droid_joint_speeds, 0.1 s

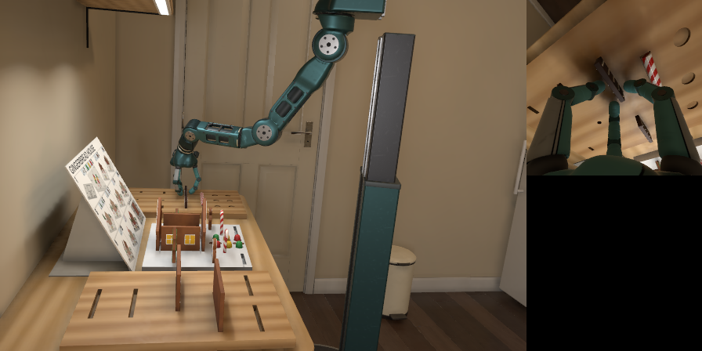R joints 6 26 66 -26 -63 -138, 566 -93 43, -4 0 -100, -73 68 3, 33, tips 0 -25 152, 22 13 153, -22 12 152. Torso joints 816. Base. Camera 64 1557 513, 12 -97 -22, -99 -14 7

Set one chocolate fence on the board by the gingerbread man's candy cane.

[0.00, 0.02, -0.08, -0.02, 0.05, 0.03, 0.78, 0.000, 0.000, 0.000, 0.000, 0.000, 0.000, 0.000, 0.000, 0.000, 0.000, 0.000, 0.000, 0.00]
